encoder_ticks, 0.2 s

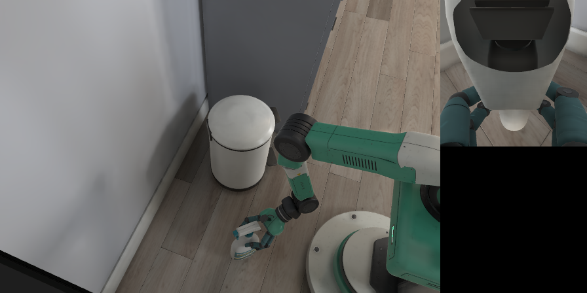R joints 13 107 96 133 67 -111, 472 80 177, 56 56 -60, 71 -71 0, 29, tips 19 -21 146, 18 23 146, -18 28 146, -18 -28 146. Torso joints 482. Camera 431 441 1336, 19 -50 -84, -94 -34 -1
2194,3267,3142,3561,2813,783,29,19,-21,146,18,23,146,-18,28,146,-18,-28,146,482

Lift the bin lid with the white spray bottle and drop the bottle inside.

2245,3260,3145,3535,2789,779,14,19,8,131,18,-17,124,-18,-16,125,-18,14,126,482
